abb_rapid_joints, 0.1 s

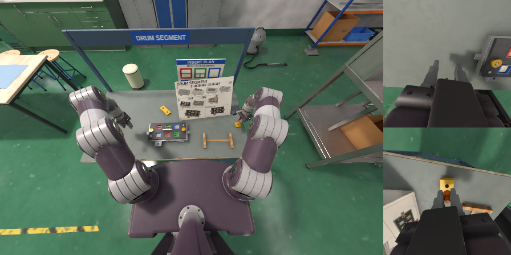R joints 23 62 26 57 0 35 46, 506 -375 65, 0 0 -100, -93 -36 0, 18. L joints 32 53 26 68 -1 33 -40, 457 435 106, 0 1 -100, -15 -99 0, 40. Torso joints 884. Base. Camera 10 -2 882, 48 -1 -88, -2 -100 0
T_ROB_R: MoveAbsJ [22.9,61.6,26.5,57.4,0.3,34.5,45.9], vmax, fine, tool0;
T_ROB_R: g_MoveTo 18.4;
T_ROB_L: MoveAbsJ [31.9,52.8,26.2,68.1,-0.5,32.8,-40.1], vmax, fine, tool0;
T_ROB_L: g_MoveTo 40.5;
Set_torso [883.7];
Set_base [0.0,0.0,0.0];

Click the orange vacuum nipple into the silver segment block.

T_ROB_R: MoveAbsJ [19.4,54.1,29.9,64.2,0.2,31.9,45.5], vmax, fine, tool0;
T_ROB_R: g_MoveTo 0.0;
T_ROB_L: MoveAbsJ [31.9,52.9,26.1,68.1,-0.5,32.9,-40.2], vmax, fine, tool0;
Set_base [-0.1,-0.1,0.0];
